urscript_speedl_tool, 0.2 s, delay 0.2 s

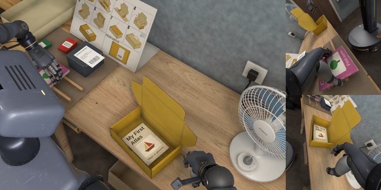R 161 972 413, 0 100 0, -17 0 98, 50, tips 15 14 124, 23 80 125, 7 79 125, -10 40 66, -21 39 59. L -411 1079 908, 3 100 -3, -78 4 62, 96, tips 16 11 123, 21 -110 122, 4 -109 124, -13 -109 121, -28 -102 104. Base. Camera 1116, 0 80 60, 100 -1 0

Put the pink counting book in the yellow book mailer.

speedl(in_tool([0.000, 0.000, 0.000, 0.00, 0.00, 0.00]), a=5) # right
rq_move(120) # right
set_thumb([0.000, 0.000, 0.000]) # right
set_index([0.000, 0.000, 0.000]) # right
set_middle([0.000, 0.000, 0.000]) # right
set_ring([0.000, 0.000, 0.000]) # right
set_little([0.000, 0.000, 0.000]) # right
speedl(in_tool([-0.002, -0.015, -0.152, 0.00, 0.00, 0.00]), a=5) # left
rq_move(14) # left
set_thumb([0.000, 0.000, 0.000]) # left
set_index([0.000, 0.000, 0.000]) # left
set_middle([0.000, 0.000, 0.000]) # left
set_ring([0.000, 0.000, 0.000]) # left
set_little([0.000, 0.000, 0.000]) # left
set_base([0.000, 0.000, 0.00])
